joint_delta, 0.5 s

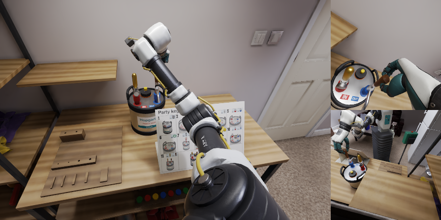R joints 41 55 89 18 -98 42, 468 -635 372, 8 -11 -99, 53 -84 14, 21, tips 15 29 124, 24 65 125, 7 65 125, -10 43 56, -22 42 51. Torso joints 366. Base. Head -56 38. Camera 52 -78 699, 42 -65 -63, -83 -56 2

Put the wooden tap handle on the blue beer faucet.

R496498491505503500485t500508498i499496499m500496499r500500500l500500500 B500500500
